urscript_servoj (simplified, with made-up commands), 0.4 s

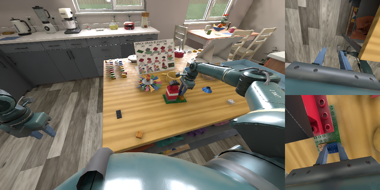R joints 74 58 -90 54 102 -73 -84, 519 -488 846, 5 17 -98, 97 -23 0, 31. L joints 105 62 -117 112 91 -76 38, 417 295 930, 0 1 -100, -17 -99 -1, 41. Torso joints 405. Base. Head -20 44. Camera 106 -28 1337, 68 -25 -69, -34 -94 0
right: servoj([1.2972, 1.0183, -1.5734, 0.9465, 1.7791, -1.2676, -1.4647])
right: rq_move(183)
left: servoj([1.8393, 1.0830, -2.0392, 1.9539, 1.5947, -1.3190, 0.6716])
left: rq_move(159)
set_torso([0.405])
set_base([0.000, 0.000, 0.0000])
set_head([-0.3493, 0.7634])

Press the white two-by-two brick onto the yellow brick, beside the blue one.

right: servoj([1.2985, 1.0222, -1.5703, 0.9502, 1.7769, -1.2708, -1.4639])
right: rq_move(124)
set_base([0.000, 0.000, -0.0003])
